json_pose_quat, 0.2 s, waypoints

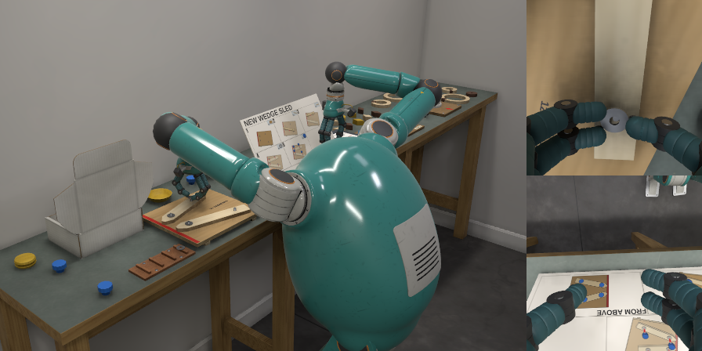R 318 -398 168, 0 0 -100, 0 100 0, 49, tips 0 -34 146, 12 32 147, -12 32 147. L 553 48 45, -1 0 -100, 97 24 -1, 15, tips 0 18 129, 12 -14 131, -12 -14 132. Base. Camera -727 1209 865, 59 -70 -40, -76 -64 0
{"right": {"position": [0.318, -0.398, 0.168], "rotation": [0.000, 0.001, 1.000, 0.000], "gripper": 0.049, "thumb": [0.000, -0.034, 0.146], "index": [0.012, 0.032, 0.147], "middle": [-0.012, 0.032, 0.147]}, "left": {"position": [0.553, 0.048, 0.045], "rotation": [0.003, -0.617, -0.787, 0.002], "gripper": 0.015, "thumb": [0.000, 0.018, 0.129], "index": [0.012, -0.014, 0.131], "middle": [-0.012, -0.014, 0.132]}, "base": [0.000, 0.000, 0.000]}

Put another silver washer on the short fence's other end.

{"right": {"thumb": [0.000, -0.033, 0.146], "index": [0.012, 0.033, 0.147], "middle": [-0.012, 0.033, 0.147]}, "left": {"position": [0.554, 0.048, 0.043], "rotation": [0.003, -0.617, -0.787, 0.000], "gripper": 0.000, "thumb": [0.000, 0.013, 0.127], "index": [0.012, -0.011, 0.129], "middle": [-0.012, -0.010, 0.130]}}
